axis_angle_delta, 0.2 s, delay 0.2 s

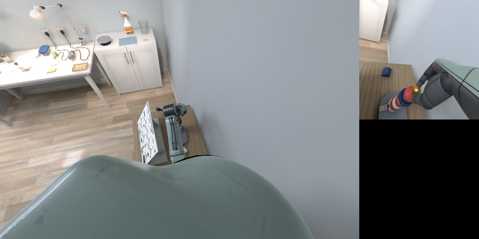R 514 350 1008, 0 0 -100, 99 14 0, 8, tips 19 38 149, 21 76 150, 9 53 83, -13 50 74. Base. Head 35 58. Camera 87 39 1803, 44 30 -85, 57 -82 0

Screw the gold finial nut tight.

position: 0.0 0.1 0.0; gripper: 1.4; thumb: -0.8 -0.3 0.0; index: 0.7 0.3 0.0; middle: 0.0 0.0 -0.1; ring: 0.0 0.0 -0.1
base: 0.0 0.0 0.0
head: -0.1 0.0
